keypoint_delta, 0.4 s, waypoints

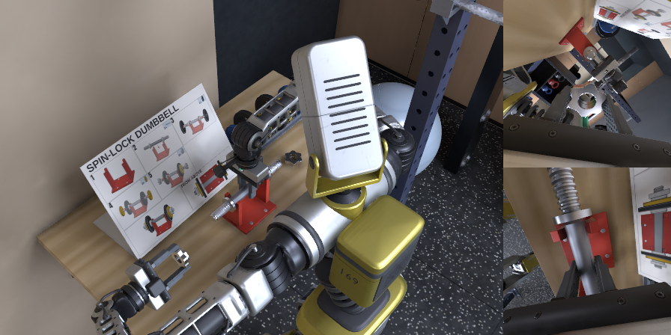R -9 1138 932, 0 100 -1, -74 0 68, 25. L -172 1104 694, 67 0 74, -41 -83 38, 51. Base. Camera 1228, 0 75 67, 100 0 0

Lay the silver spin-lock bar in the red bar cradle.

R501500500518500481478500519 L500499499504510498495494504 B500500500
